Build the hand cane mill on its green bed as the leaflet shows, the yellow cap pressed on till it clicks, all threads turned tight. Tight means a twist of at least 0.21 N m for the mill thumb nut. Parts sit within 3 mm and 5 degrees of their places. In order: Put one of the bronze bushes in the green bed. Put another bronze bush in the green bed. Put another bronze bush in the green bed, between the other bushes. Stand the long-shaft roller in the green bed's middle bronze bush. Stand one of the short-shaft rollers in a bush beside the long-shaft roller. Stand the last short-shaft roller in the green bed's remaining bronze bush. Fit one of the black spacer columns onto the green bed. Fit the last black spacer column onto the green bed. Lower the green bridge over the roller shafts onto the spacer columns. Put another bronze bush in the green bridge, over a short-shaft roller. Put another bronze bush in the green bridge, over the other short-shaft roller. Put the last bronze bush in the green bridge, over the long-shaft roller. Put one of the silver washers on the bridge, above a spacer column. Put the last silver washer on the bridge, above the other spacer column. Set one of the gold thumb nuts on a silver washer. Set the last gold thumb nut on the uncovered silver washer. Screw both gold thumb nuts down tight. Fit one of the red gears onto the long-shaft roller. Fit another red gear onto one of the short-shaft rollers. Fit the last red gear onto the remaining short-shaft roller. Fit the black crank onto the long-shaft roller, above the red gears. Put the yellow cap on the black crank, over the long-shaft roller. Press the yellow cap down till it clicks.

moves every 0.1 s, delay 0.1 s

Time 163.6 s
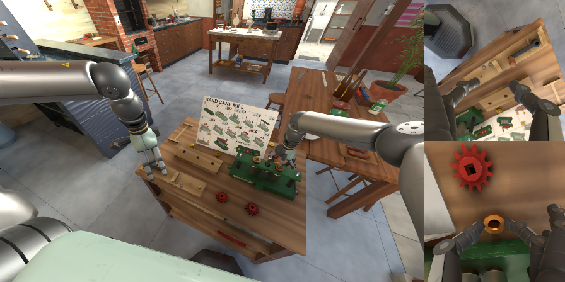C546 R593658362501600500589500455029t500476645i523583642m500522646r477583643e604549295 L444611334500600501454499589046t500532645i523402633m500469647r477401632e382522298

R498454497500503500500
R496450495500506500500
R494450494500510500500
R490454491500517501500
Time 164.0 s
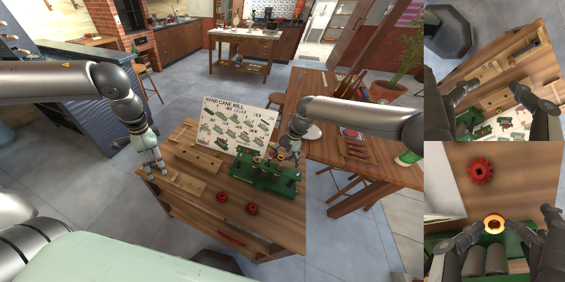C546 R592639361501600501586500449029t500476645i523577645m500522646r477579645e608537292 L444611334500600501454499589046t500532645i523402633m500469647r477401632e382522298

R484459487499527501500
R479463483499535501500e500478494
R476467482500539500500e497473493
R475469480500541500500e495473493
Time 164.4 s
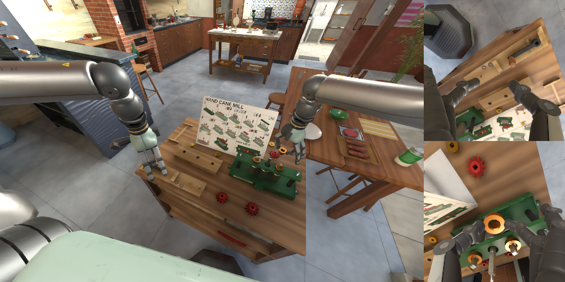C546 R584621355500600501556500417029t500476645i523577645m500522646r477579645e610527288 L444611334500600500454499589046t500532645i523402633m500469647r477401632e382522298

R474469479499544501500e494473493
R475471480499544501500e494477494
R475473480500545501500e493478494
R479481483500538500500e493484496
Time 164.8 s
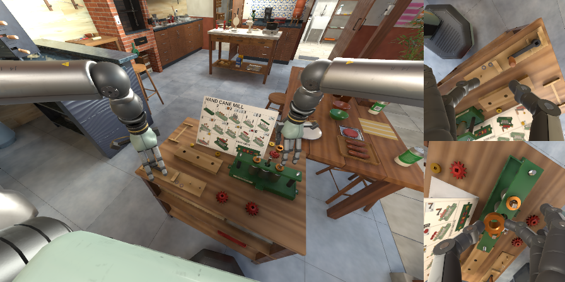C546 R573609347501600501494501400029t500476645i523577645m500522646r477579645e608516284 L444611334500600501454499589046t500532645i523402633m500469647r477401632e383522298

R486491488500524499500e492491500
R492497493500513499500e493495502
R497499496e496498502
hold
